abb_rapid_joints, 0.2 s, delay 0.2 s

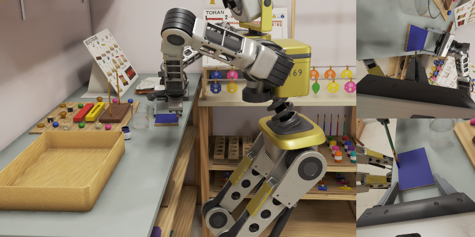R joints 85 99 -113 115 -47 52 -92, 300 -301 17, 13 73 -67, 98 -18 0, 89. L joints 118 4 -130 118 -79 -5 91, 285 -143 91, -11 -77 -63, -12 -62 78, 5. Torso joints 317. Base. Camera 506 1539 591, -13 -94 -31, -99 14 -4
T_ROB_R: MoveAbsJ [84.5,98.7,-112.6,115.4,-46.9,51.7,-91.5], vmax, fine, tool0;
T_ROB_R: g_MoveTo 88.8;
T_ROB_L: MoveAbsJ [118.1,3.8,-129.8,117.6,-79.4,-5.2,91.3], vmax, fine, tool0;
T_ROB_L: g_MoveTo 5.2;
Set_torso [316.8];
Set_base [0.0,0.0,0.0];

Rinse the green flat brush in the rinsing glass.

T_ROB_R: MoveAbsJ [84.6,98.7,-112.6,115.3,-46.8,51.8,-91.7], vmax, fine, tool0;
T_ROB_R: g_MoveTo 78.9;
T_ROB_L: MoveAbsJ [115.0,8.8,-124.6,118.5,-81.3,2.8,90.7], vmax, fine, tool0;
T_ROB_L: g_MoveTo 0.0;
Set_base [-0.2,0.0,0.0];
